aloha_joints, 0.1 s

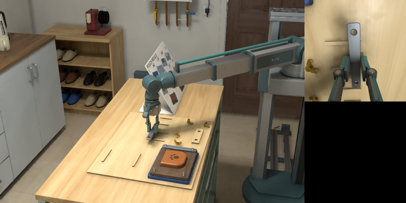R joints 53 87 182 174 0 -87 129, 544 -648 48, 0 0 -100, -2 -100 0, 21. Torso joints 676. Base. Camera 2163 -218 996, -87 -23 -43, -25 97 -2
[0.918, 1.521, 0.182, 0.174, -0.001, -1.523, 2.247, 0.22, 0.676, 0.000, 0.000, 0.000]

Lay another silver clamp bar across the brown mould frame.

[0.872, 1.564, 0.186, 0.178, -0.001, -1.567, 2.175, 0.00, 0.676, 0.000, 0.000, 0.000]
